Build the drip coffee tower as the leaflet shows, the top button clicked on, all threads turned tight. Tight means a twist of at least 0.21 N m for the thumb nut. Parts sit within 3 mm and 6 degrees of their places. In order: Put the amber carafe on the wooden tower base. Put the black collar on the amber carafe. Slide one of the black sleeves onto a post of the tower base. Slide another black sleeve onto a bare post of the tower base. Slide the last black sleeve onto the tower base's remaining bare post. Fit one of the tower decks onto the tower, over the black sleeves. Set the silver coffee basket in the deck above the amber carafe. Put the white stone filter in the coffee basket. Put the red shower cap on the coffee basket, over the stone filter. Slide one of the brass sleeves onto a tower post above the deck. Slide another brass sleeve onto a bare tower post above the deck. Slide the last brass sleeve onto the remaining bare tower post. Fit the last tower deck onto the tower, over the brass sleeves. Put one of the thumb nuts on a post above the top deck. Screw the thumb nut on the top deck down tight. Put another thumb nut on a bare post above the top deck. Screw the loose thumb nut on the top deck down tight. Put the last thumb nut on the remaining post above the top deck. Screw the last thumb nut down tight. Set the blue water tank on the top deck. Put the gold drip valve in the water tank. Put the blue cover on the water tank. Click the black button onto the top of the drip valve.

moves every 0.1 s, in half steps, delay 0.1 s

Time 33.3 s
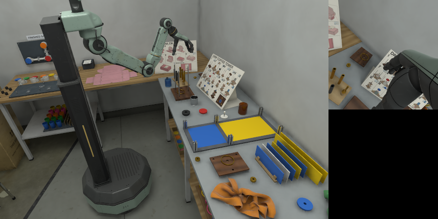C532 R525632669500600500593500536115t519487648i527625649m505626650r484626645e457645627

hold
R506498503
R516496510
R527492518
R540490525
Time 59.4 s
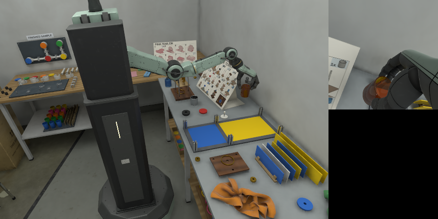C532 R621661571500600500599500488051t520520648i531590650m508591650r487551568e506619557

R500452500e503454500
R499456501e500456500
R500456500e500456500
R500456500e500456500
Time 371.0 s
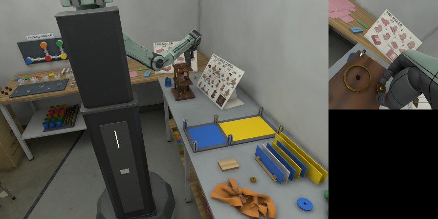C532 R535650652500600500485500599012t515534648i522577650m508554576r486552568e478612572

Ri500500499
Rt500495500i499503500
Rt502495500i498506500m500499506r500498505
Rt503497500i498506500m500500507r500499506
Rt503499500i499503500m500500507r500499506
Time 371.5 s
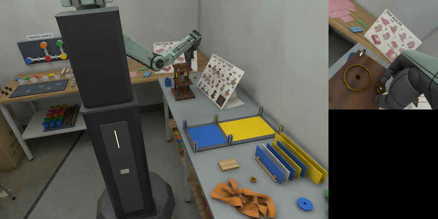C532 R535650652500600500485500599019t517530648i520582650m508553581r486550572e478612572

Rm500500503r500499506
Rt502500500m500500503r500499505
Ri500499500m500500503r500498505
hold
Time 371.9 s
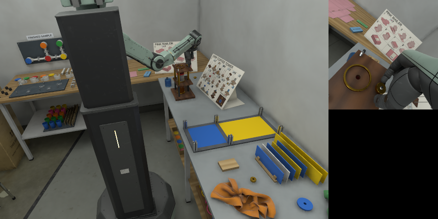C532 R535650652500600500485500599019t519530648i520583650m508553585r486549578e478612572

Rm500500503
R500498500500494500500
R500498500500480500500m500500502
R500500500500478500500m500500502
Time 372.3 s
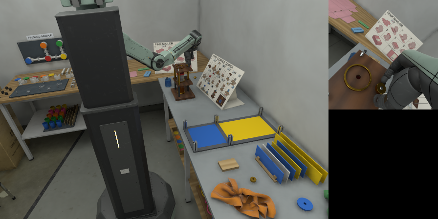C532 R535650652500600500479500598019t519530648i520583650m508553588r486548580e480610573

R500500500500488500500
hold
hold
Rt500502500i500497500
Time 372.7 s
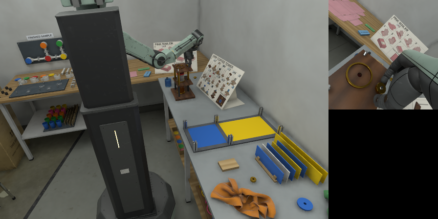C532 R535650652500600500473500596019t519530648i520583650m508553589r486548580e481609573

Rt500504500i500495500
Ri501495500
Rt500504500i501494500
Rt500503500i501495500
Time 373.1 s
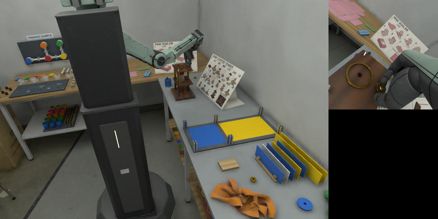C532 R535650652500600500474500596012t520534648i521578650m508553589r486548580e481609573

Rt500503500i500499500
Rt501506499i501492498m500500499r500500499
R500500500t501515496i502484495m500500496r500500497
Rt502523492i504475491r500500496
Rm500500496
Rt502523492i504476491m500500496r500500496
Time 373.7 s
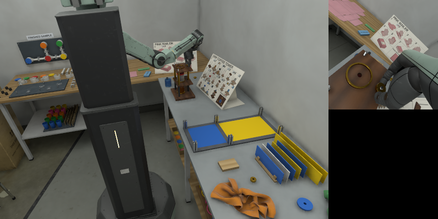C532 R535650652500600500474500596009t519536648i521575650m508553586r486548576e481609573

Rm500500496
R500498500500502500500t503523493m500500496r500500497
R500498500500508500500m500500496r500501497
R500498500500514500500
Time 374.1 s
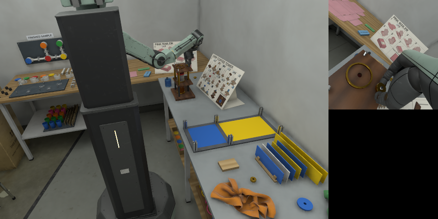C532 R535650652500600500475500597009t519536648i521575650m508553581r486548573e480609573

R500498500500518500500m500500497r500501497
R500498500500520500500m500501497r500501497
R500498500500522500500
R501500499500522500500
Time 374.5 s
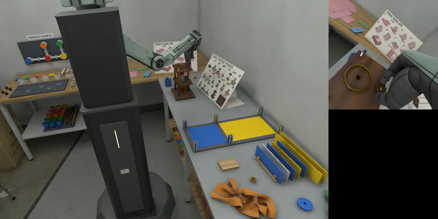C532 R535650652500600500488500599009t517536648i521574650m509554577r486550569e477613571

R501498499501522499500t507524493i504477492r500502499
R501498499501520499500
R503498500500518500500
R503500500500516500500
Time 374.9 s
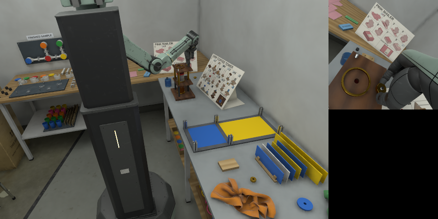C532 R535650652500600500503500600009t515536648i522574650m509554576r486552568e474617570

R501500499499512499500t509524493
R501498499499508499500
hold
R501500499t511524492
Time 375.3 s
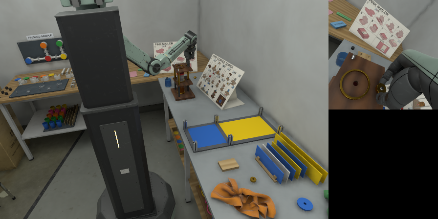C532 R535650652500600500511500599010t516536648i522574650m509554576r486552567e473618570

hold
hold
R501500499500502500500t505514497i501487496
Rt500501500i500499500
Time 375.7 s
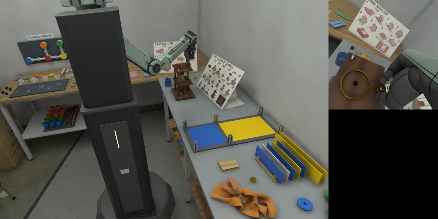C532 R535650652500600500511500599010t516536648i522575650m509554576r486552567e473618570

Rt500499500i500501500
hold
Rt500499500
R500500500t500499500i500500499
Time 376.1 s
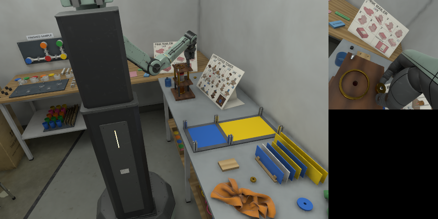C532 R535650652500600500511500599013t516534648i522577650m509554576r486552567e473618570

Rt500495500i499503500
Rt502495500i499506499m500499506r500498505
Rt503497500i498506500m500500507r500499506
Rt503500500i499503500m499500507r500499506
Ri499500500m499500507r500499506
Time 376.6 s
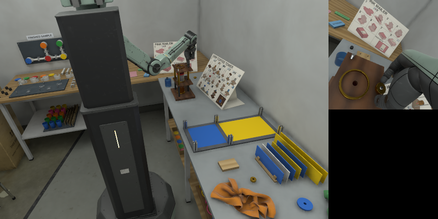C532 R535650652500600500512500599020t518529648i520583650m509554582r486550572e473618570

Rm500500503r500499505
Rm500500503r500499505
Rm500500502r500499503
Rm500499503
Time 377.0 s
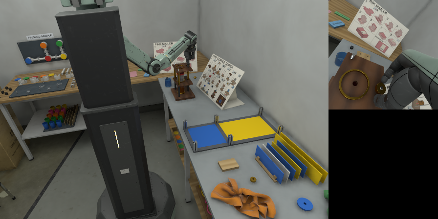C532 R535650652500600500512500599019t519530648i520583650m508553587r486549579e473618570

R500500500500494500500m500500502
R500500500500480500500m500500502
R500498500500478500500
R500498500500488500500
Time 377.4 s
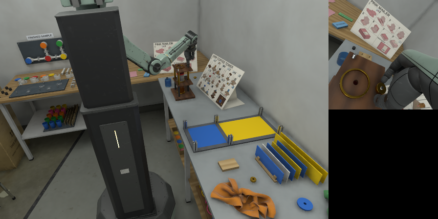C532 R535650652500600500502500600019t519530648i520583650m508553589r486548580e475616570

hold
hold
Rt500502500i500498500
Rt500504500i500496500
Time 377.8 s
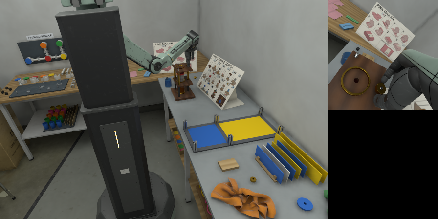C532 R535650652500600500499500600019t519530648i520583650m508553590r486548580e475615571

hold
Rt500504500i500496500
Rt500504500i500496500
Rt500499500i500496500
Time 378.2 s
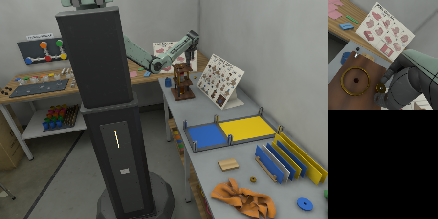C532 R535650652500600500499500600013t519534649i520579650m508553590r486548580e475615571

Ri500498500
Rt501508498i501493498m500500499r500500499
Rt502517496i503484495m500499496r500500496
Rt502515496i502486496
Rt501510498i501491498m500500496r500500496
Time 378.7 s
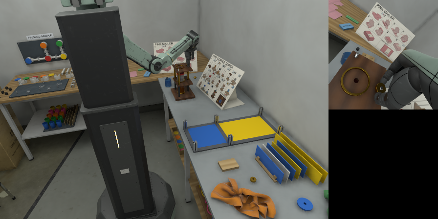C532 R535650652500600500499500600010t519535648i521576650m508552587r486548577e475615571

Rm500500496r500500497
R499500501500502500500m500500496r500500497
R500500500500508500500m500500496r500501497
R500500500500514500500m500500496r500501497
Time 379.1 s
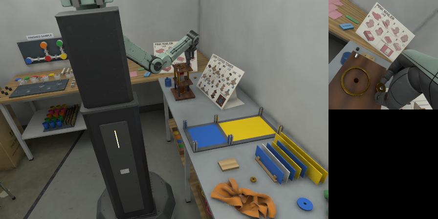C532 R535650652500600500501500600010t519535648i521576650m508552583r486548573e475616570

R500500500500518500500
R500500500500520500500t503512497i502489497m500500496r500501497
R500500500500522500500t504514496i502487496r500501497
R500500500500522500500t505517495i502485495m500501497
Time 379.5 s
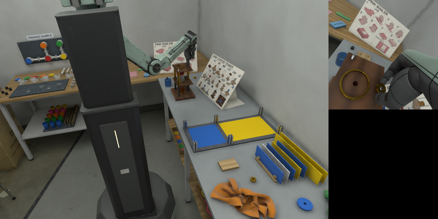C532 R535650652500600500514500599010t517535648i521576650m508552578r486550570e472619570

R500500500500522500500t506519495i502483494r500501498
R500500500500520500500t507522494i502481493m500501499
R500500500500518500500t508524492i503479492r500501499
R500500497499516499500
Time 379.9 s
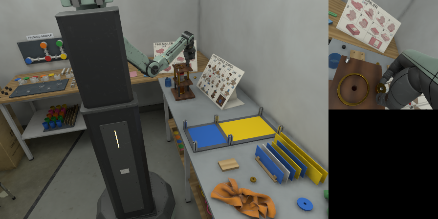C532 R535650652499600500529500596010t515535648i521575650m508554576r486551567e469621569

R499500499499512499500t509524493
R496500501500506500500
hold
R496500501500502500500
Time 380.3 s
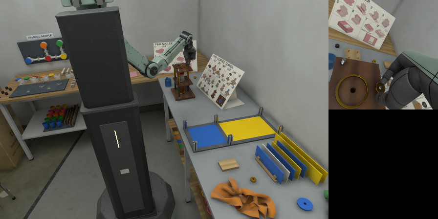C532 R536650652500600500536500593009t516536648i521575649m508554576r486552567e468622569

hold
hold
R499500501t509523493i503480493
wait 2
R497500500
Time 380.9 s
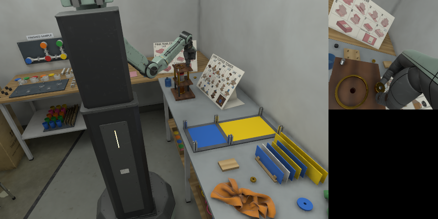C532 R536650651500600500537500593009t517536648i521575649m508554576r486552567e468622569

Rt506516496i502487496
Rt501504499i500497499
Rt500499500i500501500
hold
R499500501t501499500
Rt501499500i500500499
Rt501497500i500503500
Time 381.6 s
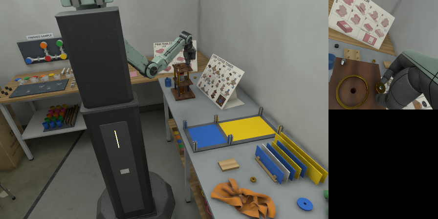C532 R536650652500600500537500593013t516533648i521577649m508554576r486552567e468622569

Rt501497500
hold
Rt501499500m500499505r500498505
Rt502499500i500502500m500498508r500499506
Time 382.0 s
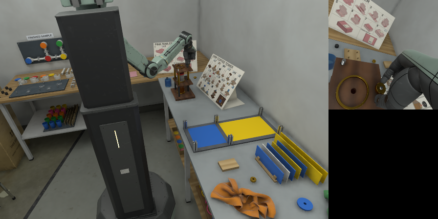C532 R535650652500600500537500593017t517531648i521580649m508553577r486551568e468622569

Ri499502500m500499510r500499508
Rr500499507
Rm500501505r500499506
Rr500499504
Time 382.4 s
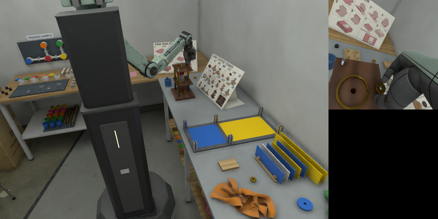C532 R536650652500600500537500593018t519530648i520582650m508552587r486549578e468622569

R500500500500496500500m499500503
R497500500500480500500
R496498501500464500500
R497500500500452500500
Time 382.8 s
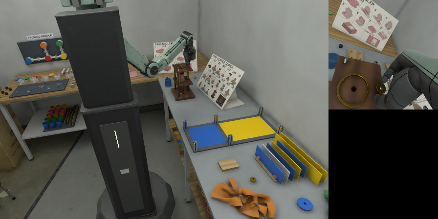C532 R535650652500600500523500597018t519530648i520582650m508552589r486549580e470620569

R500500500500444500500
R500500500501440501500
R500498500501438501500
R500500500500440500500
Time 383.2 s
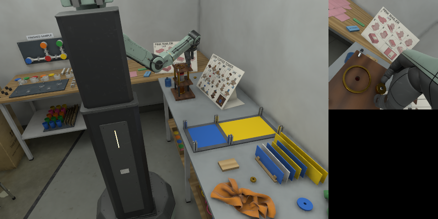C532 R535650652500600500479500598018t519530648i520582650m508552589r486549580e479610572

R500498500500444500500
R499498499500456500500
R500498500500478500500
hold
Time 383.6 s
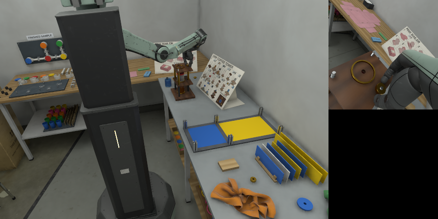C532 R535650652500600500449500586018t519530648i520582650m508552589r486549580e486600577

hold
Rt501502501i500499501
Rt501504501i500497501
Ri501496500
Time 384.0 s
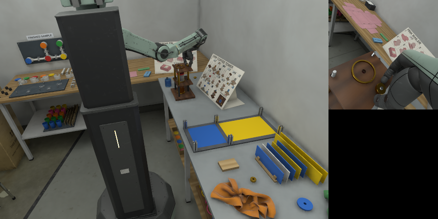C532 R535650652500600500449500586016t519531649i520582650m508552589r486549580e486599577

Rt500506500i501493500
Rt500501500i501494500
Ri500497500
Rt501510497i501492497m500500499r500500499
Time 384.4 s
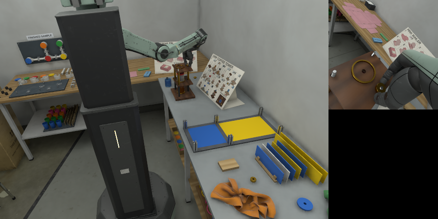C532 R535650652500600500449500586013t519533649i521577651m508552589r486549580e486599577

Rt502520494i502484494m500500496r500500496
R499500499t503527491i504477491
Rm500500496r500500496
Rm501500496r500500497
Rt502524492r500500497
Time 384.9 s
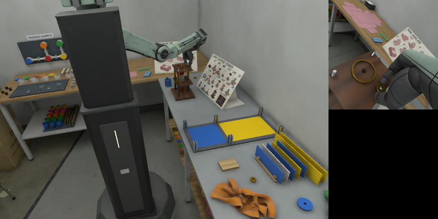C532 R535650652500600500450500586010t520535648i522576650m508552585r486549575e486600577

R497498500500502500500m500500496r500501497
R497498500500508500500
R500498500500514500500m500500496r500501497
R500498500500518500500
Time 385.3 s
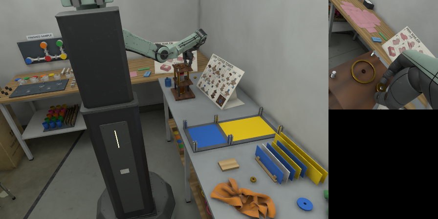C532 R535650652500600500454500589009t520536648i522576650m508552581r486550572e485602576

R497498500500520500500m500500497r500501497
R497498500500520500500
R500498500500520500500m500501498r500501498
R500498500500520500500
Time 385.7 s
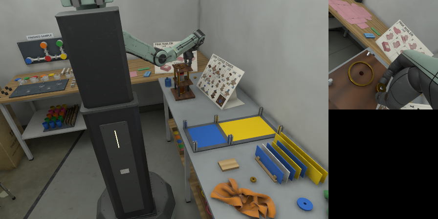C532 R535650652500600500468500595009t517536648i522575650m508552577r486551568e482607574

R500498500500518500500t506524493m500501499r500501499
R500498500500516500500
R500498500500514500500
R500498500500512500500t509524493i502479493
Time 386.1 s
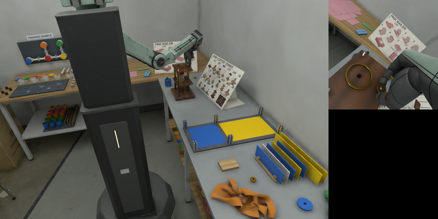C532 R535650652499600500480500598009t516536648i522575649m508554576r486552567e479611572

R500498500501508499500
hold
hold
hold
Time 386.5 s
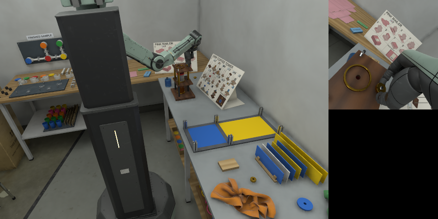C532 R535650652500600501485500599009t516536648i522575650m508554576r486552567e478612572

Rt510524492
hold
R499498499
hold
hold
Rt508519494i502483494
Rt503507498i501493498
Rt500499500i500501500
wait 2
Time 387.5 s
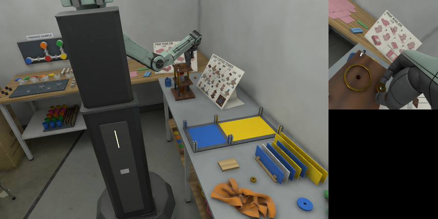C532 R535650652500600500485500599012t517534649i522577650m508554576r486552567e478612572

Rt500499500i500501500
Rt500498500i500502500
Rt501494500i499505500m500499503r500499503
Rt502496500m500500507r500497507
Rm500500507r500497508
Rm500500507r500498508
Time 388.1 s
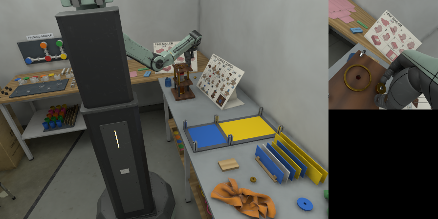C532 R535650652500600500485500599019t518530649i521582650m508553581r486549572e478612571

Rm500499506r500500505
Rr500500504
Rm500500503
Rm500500502
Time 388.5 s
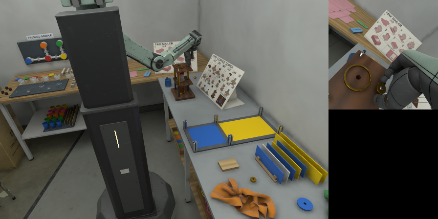C532 R535650652500600500485500599019t519530648i521583650m508552588r486548579e478612571

hold
R500500500500488500500
R499500501500476500500t500501500i499499500
R501498501500482500500t501505500i500495500
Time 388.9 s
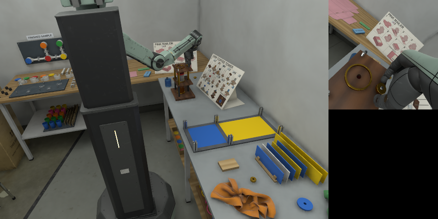C532 R535650652500600500476500597018t519530648i520583650m508552589r486548580e480610573

hold
R499500499t500504500i500495500
Rt500504500i501495500
Rt500499500i501495500
